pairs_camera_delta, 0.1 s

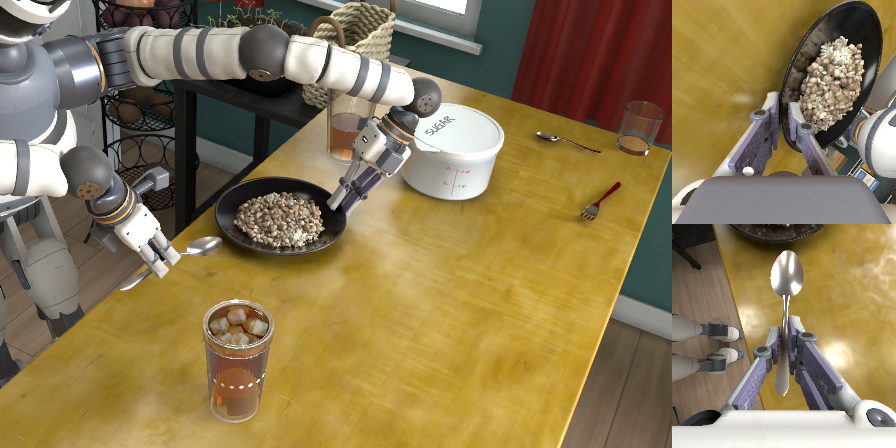R -263 51 1314, 25 51 83, 72 47 -51, 8. L 8 -40 1549, -59 75 30, -71 -31 -63, 10. Camera 917, 10 -80 -59

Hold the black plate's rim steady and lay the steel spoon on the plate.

R: position x=+3 y=-7 z=-3 rotation rx=+0.1 ry=+0.0 rz=+0.1 grip=-8 | L: position x=+1 y=+1 z=+0 rotation rx=+0.0 ry=+0.7 rz=-0.7 grip=-10
